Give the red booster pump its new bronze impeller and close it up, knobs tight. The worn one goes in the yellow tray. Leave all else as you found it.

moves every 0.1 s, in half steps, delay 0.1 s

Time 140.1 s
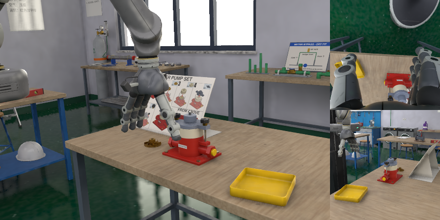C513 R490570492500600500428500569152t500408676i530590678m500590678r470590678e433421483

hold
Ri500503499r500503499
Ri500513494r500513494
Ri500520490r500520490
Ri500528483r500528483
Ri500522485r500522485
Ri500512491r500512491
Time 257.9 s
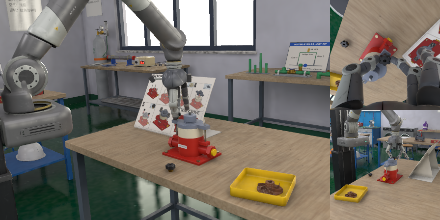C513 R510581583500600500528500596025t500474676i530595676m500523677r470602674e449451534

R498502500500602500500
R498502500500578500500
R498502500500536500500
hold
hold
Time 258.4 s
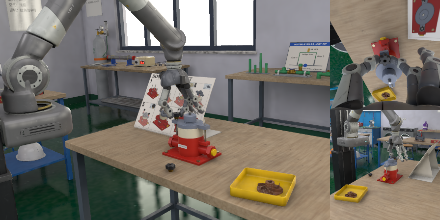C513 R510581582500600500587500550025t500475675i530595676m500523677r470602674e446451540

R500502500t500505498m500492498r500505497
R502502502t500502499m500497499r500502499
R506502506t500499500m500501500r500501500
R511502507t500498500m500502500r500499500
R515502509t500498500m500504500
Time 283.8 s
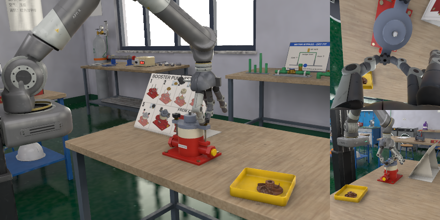C513 R536582557500600500553500585024t500475675i530618663m500522677r470616664e460457528

R500498500500542500500i500492505r500492505
R500498500500576500500i500492505m500474489r500492505
R500498500500592500500i500492505r500492505
R500498500500594500500i500492505r500492505
R500498500500594500500i500493504r500491504
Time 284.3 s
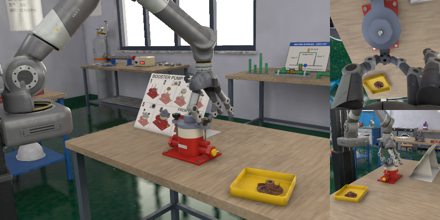C513 R536582557500600500587500549023t500475675i530605671m500522677r470604671e458457532

R500498500500594500500
R500498500500594500500
R500498500500594500500i500498501r500498501
R500498500500592500500
R500498500500586500500
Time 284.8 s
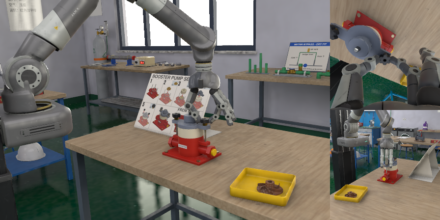C513 R536582557500600500592500460023t500475675i530599675m500522677r470595675e456458540

R500498500500552500500
R500498500500516500500
hold
hold
R500498500500534500500
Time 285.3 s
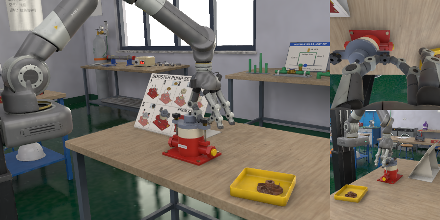C513 R536582557500600500568500427023t500475675i530598675m500522677r470594676e454459544

R500498500500570500500
R500498500500580500500
R500498500500574500500
R500498500500546500500
hold
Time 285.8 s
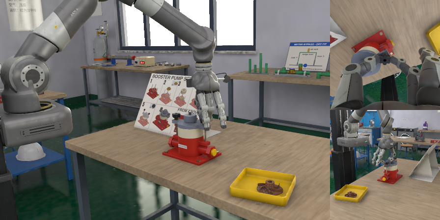C513 R536582557500600500519500402023t500475675i530598675m500522677r470594676e453460549

hold
R500498500500534500500
R500498500500570500500
R500498500500580500500
R500498500500574500500
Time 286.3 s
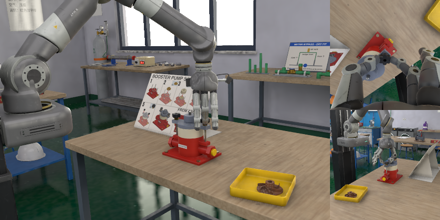C513 R536582557500600500485500401023t500475675i530598675m500522677r470594676e451462553

R500498500500546500500
hold
hold
R500498500500534500500
R500498500500570500500
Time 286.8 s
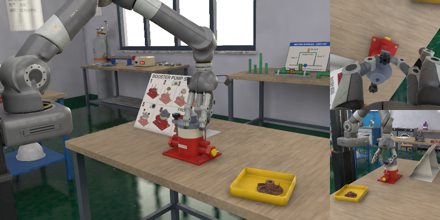C513 R536582557500600500451500413023t500475675i530598675m500522677r470594676e450463557

R500498500500580498500
R500498500500574498500
R502498500500546500500
hold
R500498500500502500500
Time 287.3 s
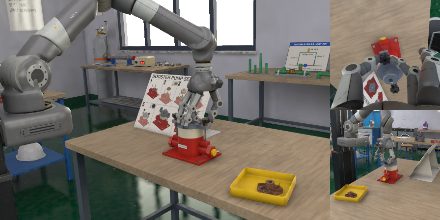C513 R536582557500600500410500457023t500475675i530598675m500522677r470594676e448468564

hold
R500498500500506500500
R500498500500534500500
R500498500500566500500
R500498500500580500500
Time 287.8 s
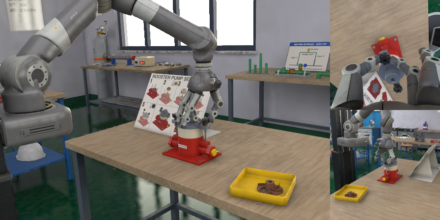C513 R536582557500600500405500468023t500475675i530598675m500522677r470594676e448469565

R500498500500576500500
R500498500500546498500
hold
hold
R502498500500502500500t500513496m500480493
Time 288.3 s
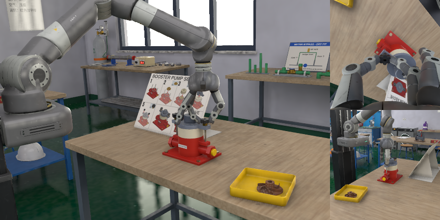C513 R536582557501600500402501518023t500475675i530598675m500522677r470594676e446473571

Rt500504499m500493498
Rt500499500m500501500
Rt500498500m500502500
R500500500t500497500m500502500
Rt500496500m500503500
Rt500494500i500513492m500505500r500512494
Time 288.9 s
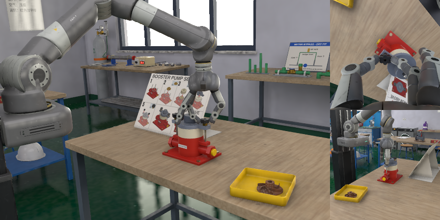C513 R536582557500600500402500519030t500472675i530598675m500525678r470595676e446473571

Ri500520488m500505500r500518490
Ri500520487r500520488
Ri500513490r500517489
R500500498500494500500r500512491
R500500498500460500500i500508493r500508493
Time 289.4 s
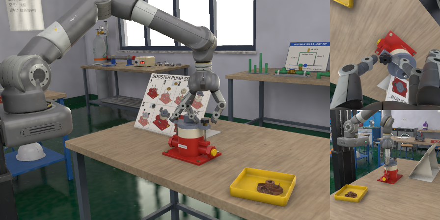C513 R536582557501600500402501518040t500467676i530617664m500531678r470619662e446473571

R500500500500424500500i500510492
R500500500500410500500r500505496
R500498500500408500500i500503497r500505496
R500498500500408500500
R500498500500416500500r500504497
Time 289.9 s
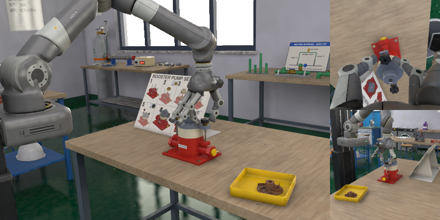C513 R536582557500600500416500446040t500467676i530625656m500531678r470622659e448467564

R500500500500448500500
hold
hold
hold
Rt500503500m500497500
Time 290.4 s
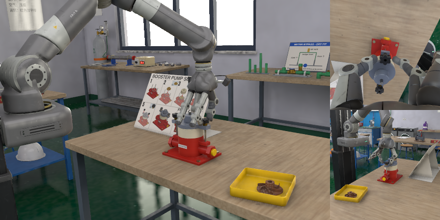C513 R536582557501600500437500422040t500467676i530625657m500531678r470624658e449465559

Rt500511500m500489500
Rt500511500m500489500
Rt500507500m500493500
Rt500503498i500498502m500493497r500499500
Rt500510496i500493506m500482493r500496503
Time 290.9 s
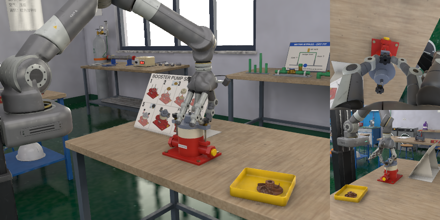C513 R536582557501600500437500423027t500474676i530625657m500524679r470624658e449465559

Rt500517493i500493506m500472488r500493506
R500498500i500492506r500493505
R500498500500506500500t500518493i500492506m500472488r500494504
R500498500500544500500i500492506r500495504
R500498500500578500500i500492505r500492505
